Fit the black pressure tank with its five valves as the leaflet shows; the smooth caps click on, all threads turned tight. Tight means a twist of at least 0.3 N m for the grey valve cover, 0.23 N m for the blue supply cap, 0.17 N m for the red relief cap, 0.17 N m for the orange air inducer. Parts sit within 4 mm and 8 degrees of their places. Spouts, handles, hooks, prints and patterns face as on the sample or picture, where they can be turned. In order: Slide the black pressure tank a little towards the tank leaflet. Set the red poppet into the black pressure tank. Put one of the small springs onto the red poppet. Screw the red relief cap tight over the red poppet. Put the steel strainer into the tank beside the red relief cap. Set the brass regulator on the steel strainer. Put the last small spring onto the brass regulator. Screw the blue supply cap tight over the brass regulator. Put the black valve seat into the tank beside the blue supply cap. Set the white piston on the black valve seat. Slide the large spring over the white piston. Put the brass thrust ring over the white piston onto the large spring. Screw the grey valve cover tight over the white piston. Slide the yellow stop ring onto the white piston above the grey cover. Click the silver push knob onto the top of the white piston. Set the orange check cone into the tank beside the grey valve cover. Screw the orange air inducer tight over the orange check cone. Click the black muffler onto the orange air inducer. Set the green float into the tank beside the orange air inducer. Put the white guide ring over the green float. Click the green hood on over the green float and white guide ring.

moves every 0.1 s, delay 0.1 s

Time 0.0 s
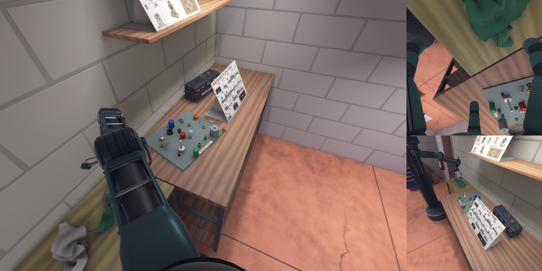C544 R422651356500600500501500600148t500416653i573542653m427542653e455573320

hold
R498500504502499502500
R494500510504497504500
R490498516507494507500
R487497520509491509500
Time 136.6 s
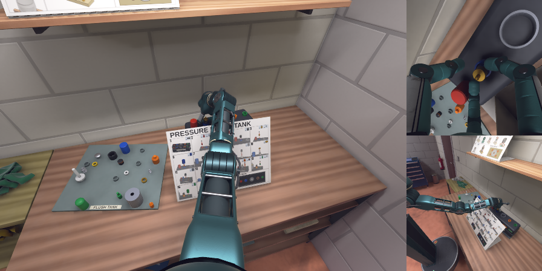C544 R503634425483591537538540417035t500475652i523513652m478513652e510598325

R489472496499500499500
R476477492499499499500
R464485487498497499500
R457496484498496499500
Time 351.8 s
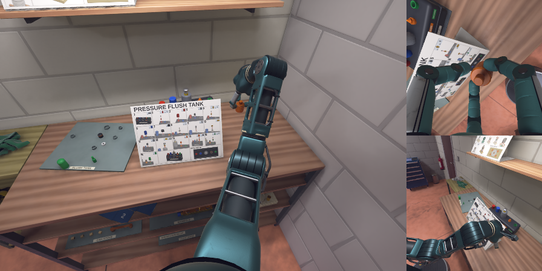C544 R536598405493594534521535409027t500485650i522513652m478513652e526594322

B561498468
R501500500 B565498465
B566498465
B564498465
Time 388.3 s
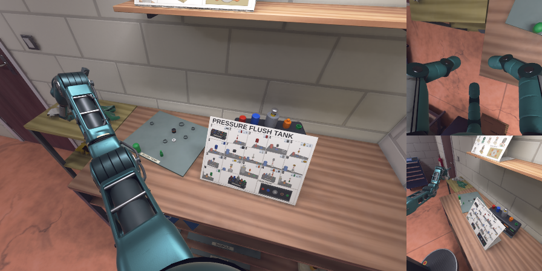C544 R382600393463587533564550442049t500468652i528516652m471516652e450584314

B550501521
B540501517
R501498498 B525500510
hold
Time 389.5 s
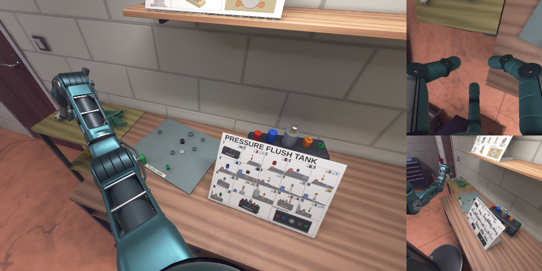C544 R382599394463587533564550442049t500468652i528516652m471516652e450584315

hold
hold
R500504501
R500509500e500509500
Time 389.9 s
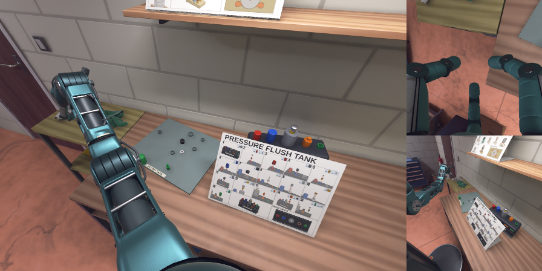C544 R382599394463587533564550442049t500468652i528516652m471516652e450584315

R500517499e500517500
R500524500e500523500
R500527501e500525500
R500526501e500525500
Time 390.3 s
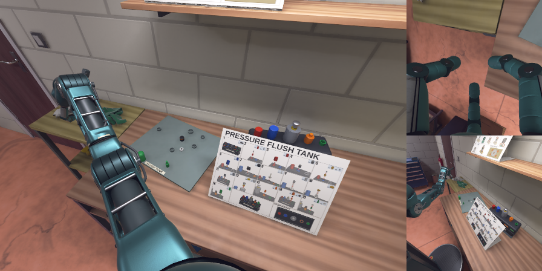C544 R382601394463587534564550442049t500468652i528516652m471516652e450584315

R500522500e500523500
R500520499e500522500
R501516499e500519501
R501509500e500512501
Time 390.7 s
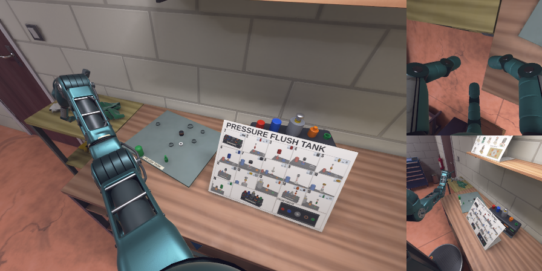C544 R382600394463587533564550442049t500468652i528516652m471516652e450584315

hold
R500500500
hold
hold
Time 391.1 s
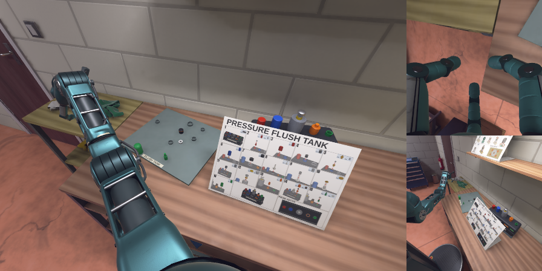C544 R382599394463587533564550442049t500468652i528516652m471516652e450584315

R506497502500501500500
R514495505500502500500
R527502509500504500500
R537512512500506500500
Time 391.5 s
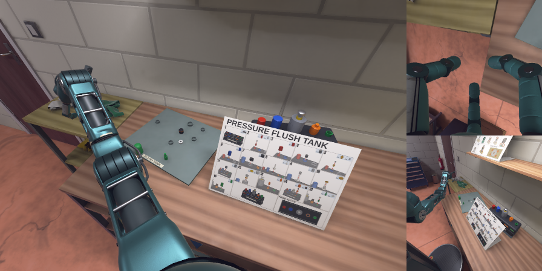C544 R386598395463586534563550441049t500468652i528516652m471516652e452585315

R543520515500508500500
R545524515500508500500
R545526515500508500500
R545526515500508500500
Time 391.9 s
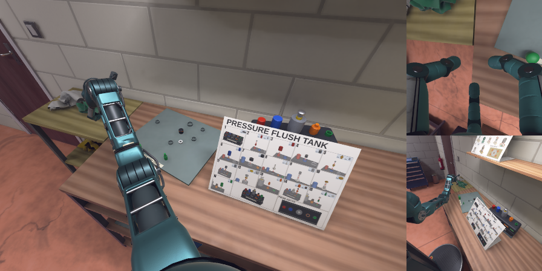C544 R404606401467586538556550434049t500468652i528516652m471516652e460596316

R545526515500508499500
R546526515500507499500
R546526515500507500500
R545526515500508500500
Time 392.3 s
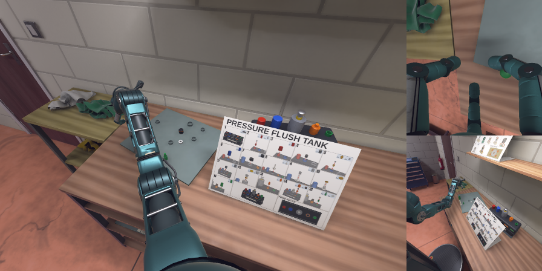C544 R424617407472586542549550429049t500468652i528516652m471516652e469605316

R545525515500509500500
R544525515500509500500
R545526515500509500500
R545525515500509499500
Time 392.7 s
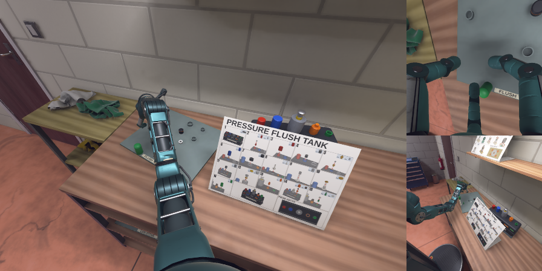C544 R443628413477586545539550423049t500468652i528516652m471516652e479612315

R545525515500509499500
R544526515500508500500
R543528514500508500500
R539527513500508500500
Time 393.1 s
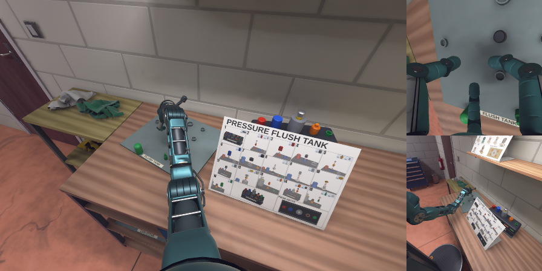C544 R462639420483587547529550418049t500468652i528516652m471516652e486614315

R529526509500506500500
R517521505
R507513502
R502504501
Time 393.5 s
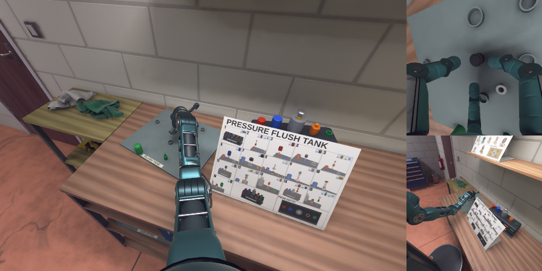C544 R473649423486587548524550417049t500468652i528516652m471516652e491615315

hold
R500499500500501500500
hold
hold
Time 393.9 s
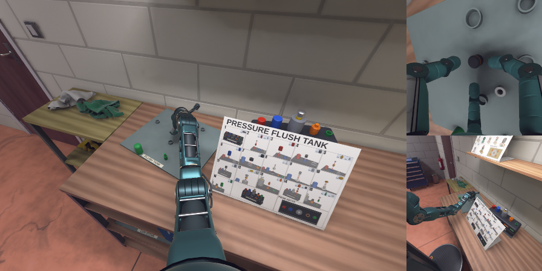C544 R473649423486587548523550416049t500468652i528516652m471516652e492615315

hold
hold
R500501500
R500502500
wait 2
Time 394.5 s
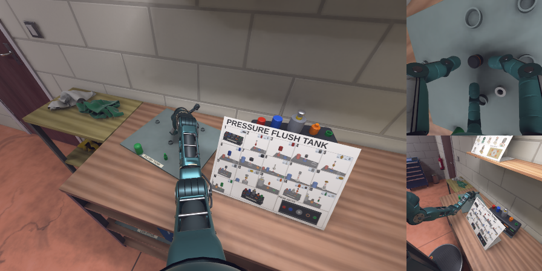C544 R473650423486587548523550416049t500468652i528516652m471516652e492615315

hold
R497506508
R495511516
R495514517501500499500
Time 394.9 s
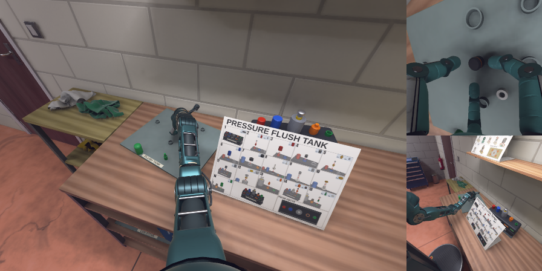C544 R472651425486587548523550416048t500468652i528516652m471516652e491614317

R497513512
R499508505
R500502501
hold
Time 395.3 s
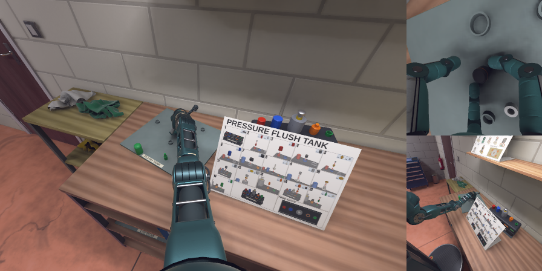C544 R471656430487586549523550417048t500468652i528516652m471516652e490605322

hold
Rt500502500i498499500m502499500
R500500500499501500500t500508500i493496500m507496500
R500500500t500512500i490494500m510494500
R499500500500500500500t500512500i490494500m510494500
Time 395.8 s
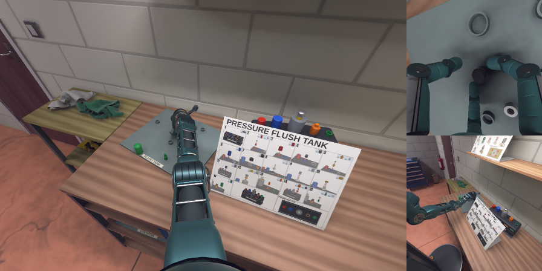C544 R471656429487587548523550416040t500473652i525514652m475514652e490605322

R500500500t500504500m507496500
R500500500500499500500t500503499i496498498m504497498
Rt500505497i492495495m508495495
Rt500509496i487492493m513493493
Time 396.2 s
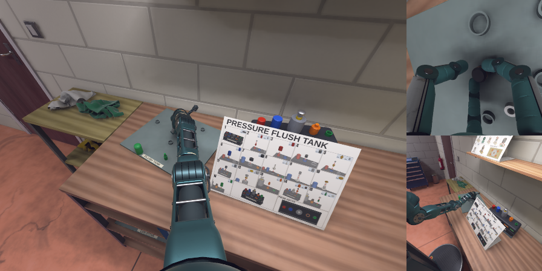C544 R471656429487587548523550417025t500481652i519511652m481511652e490604322

hold
R500497500
R501488500t500501499
R504476499
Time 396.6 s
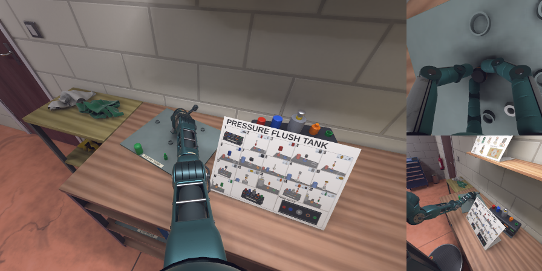C544 R471655430487587548524550417018t500489648i518510651m482510652e490604322

R511464496
R519456494500501500500
R528455492500503500500
R533456492500503500500
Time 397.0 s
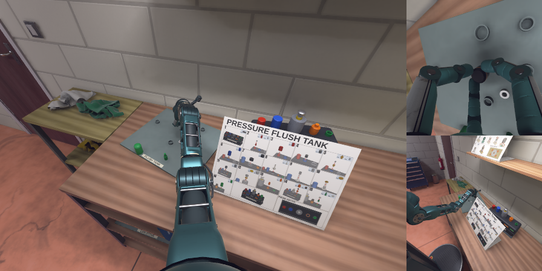C544 R479637427488586549522550416018t500489648i518510651m482510652e494609320

R537461490500503500500
R539463490500504500500
R541465489500504500500
R542465489500504500500
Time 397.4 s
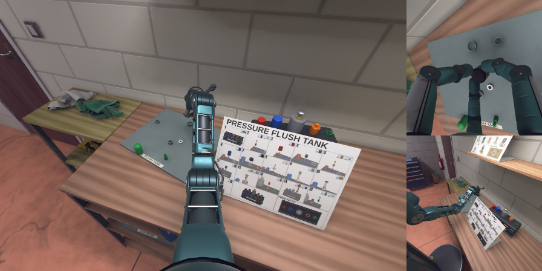C544 R493623423490586549518550416018t500489648i518510651m482510652e499609320

R544468488499504500500
R544470488499505500500
R545470488500505500500
R546472488500505500500
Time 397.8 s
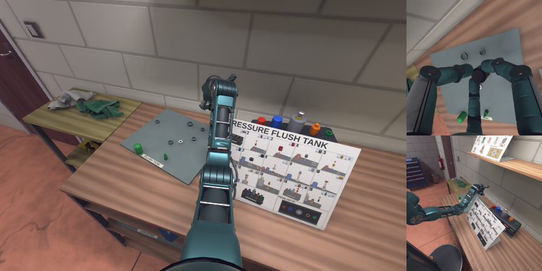C544 R511610418493586550512550414018t500489648i518510651m482510652e508607321

R547474487500505500500
R547476487500505500500
R549478487500506500500
R549479487500506500500
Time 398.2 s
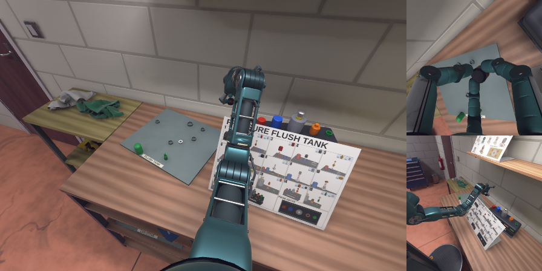C544 R534598412497586551505551414018t500489648i518510651m482510652e522601321

R550482486499506500500
R551485486499506500500
R551488486500506500500
R552491486500506500500
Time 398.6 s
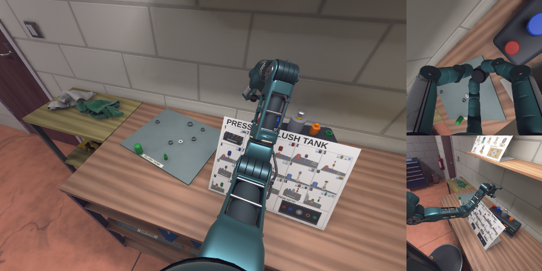C544 R553592406501587550498550413018t500489648i518510651m482510652e530597320

R552493486500506500500
R553496486500506499500
R552499486500506499500
R552501485500506500500
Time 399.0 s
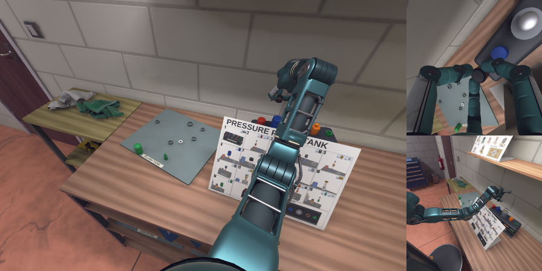C544 R578589399506587550490550414018t500489648i518510651m482510652e544591314

R552504485500506500500
R553507486500506500500
R551513486500506500500
R549518486501505499500
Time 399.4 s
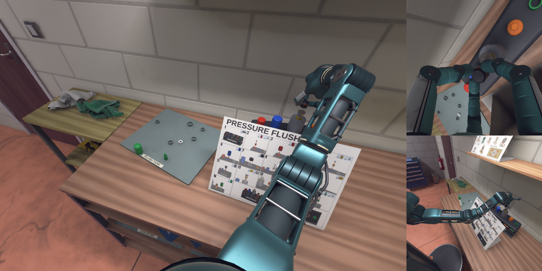C544 R597591394509587549483550415018t500489648i518510651m482510652e552588310

R543527488501504499500
R535533491500503500500
R521533495500502500500
R510527498
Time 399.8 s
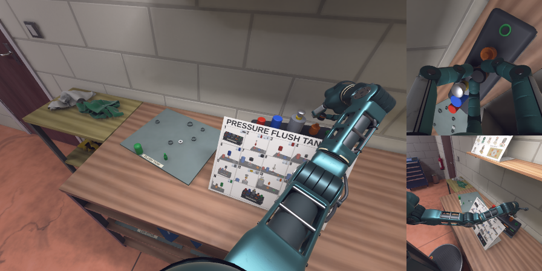C544 R614603389512587548479550416018t500489648i518510651m482510652e558586304

R503516499
hold
R499500500
hold
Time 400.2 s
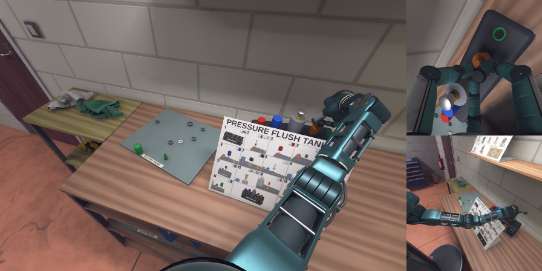C544 R615609389512586549479550416018t500489648i518510651m482510652e559589303

hold
hold
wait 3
R502502508
R504506516
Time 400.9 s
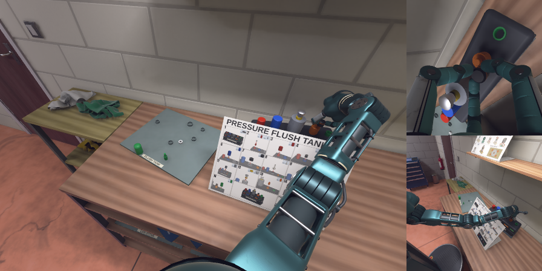C544 R615609389512586549479550416018t500489648i518510651m482510652e558589303

R503509514
R501511507
R500512503
R500511501
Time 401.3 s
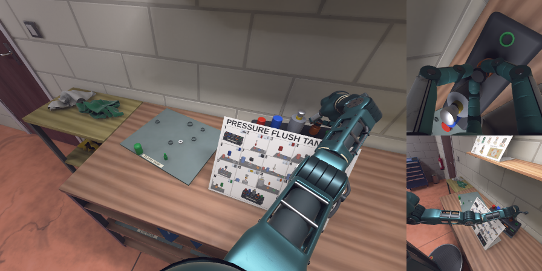C544 R616613394512586549479550416018t500489648i518510651m482510652e559582305

R500508500
hold
hold
R500503500t500502499i485491492m515491492
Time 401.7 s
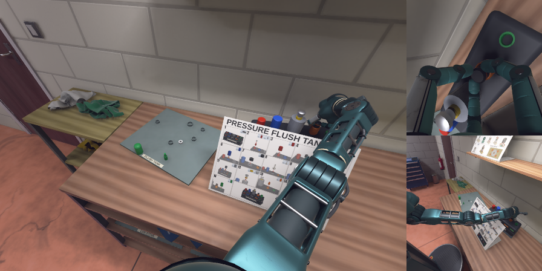C544 R617615394513586549479551416018t500489648i518510651m482510652e559583305

Rt500511494i475485484m526485484
R500504500t500518488i466480473m535480473
R500505500t500516489
R500506500t500514491
R500508500
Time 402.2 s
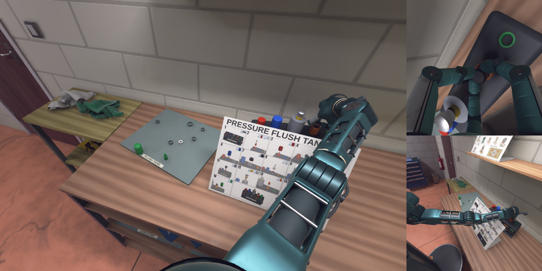C544 R617616394513586549479551416014t500493646i517510651m483510651e559583306

R500511500t500513492i466481473
R500515500
R500518500
R499521499498500501500i466481474
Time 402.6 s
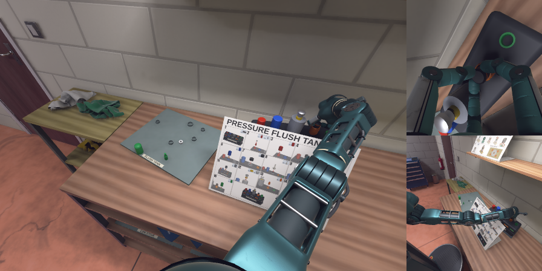C544 R617616395513586550479552417014t500493646i517510650m483510651e559583306

R499524499t500514490i467481475
R499528499
R499531499
R500533499
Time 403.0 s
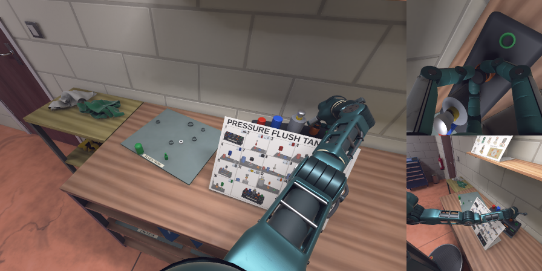C544 R618617395514585551479553418015t500492646i517510650m483510650e560583307

R500534499
R500532499
R500521499
R499510499
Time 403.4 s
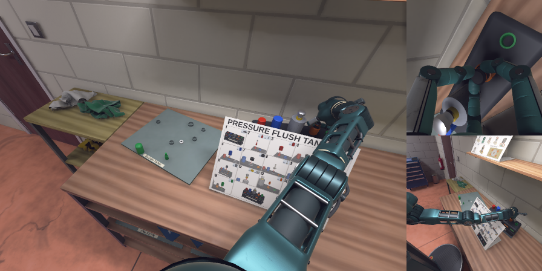C544 R618617396514585551479553418015t500492645i517510650m483510650e560582307

R499503499
R499498499
R499497499
hold
